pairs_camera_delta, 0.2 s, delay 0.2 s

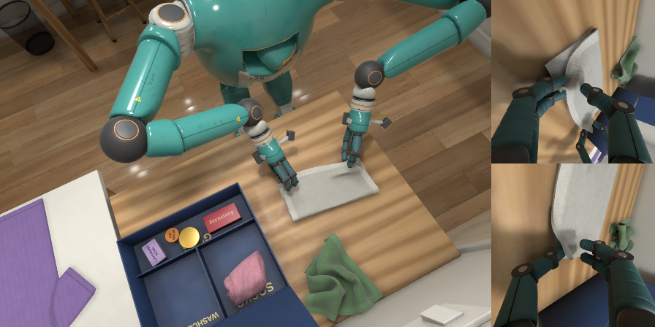R 116 52 851, 46 76 45, 37 30 -88, 20, tips 0 -19 145, 12 18 146, -12 18 146. L 298 -12 859, -6 90 44, -17 42 -89, 20, tips 0 19 145, 12 -18 146, -12 -18 147. Base. Camera 852, -9 -38 -92

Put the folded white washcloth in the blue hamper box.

R: position x=-11 y=-10 z=+6 rotation rx=+1.9 ry=-2.3 rz=+0.2 grip=+1 thumb thumb_x=+0 thumb_y=-1 thumb_z=+0 index index_x=+0 index_y=+1 index_z=+0 middle middle_x=+0 middle_y=+1 middle_z=+0 | L: position x=+3 y=-13 z=+6 rotation rx=+2.8 ry=+1.4 rz=-0.4 grip=-1 thumb thumb_x=+0 thumb_y=+0 thumb_z=+0 index index_x=+0 index_y=+0 index_z=+0 middle middle_x=+0 middle_y=+0 middle_z=+0
